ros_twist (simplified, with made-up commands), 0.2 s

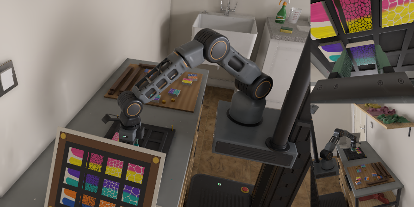R 477 346 53, 0 -1 -100, 1 -100 1, 51. Base. Camera 221 1071 737, 19 -82 -54, -97 -25 4

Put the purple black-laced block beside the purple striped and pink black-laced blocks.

twist: {linear: {x: 0.000, y: -0.001, z: -0.016}, angular: {x: 0.00, y: 0.00, z: 0.00}}
gripper: {position: 0.041}
cmd_vel: {linear: {x: 0.000, y: 0.000}, angular: {z: 0.00}}
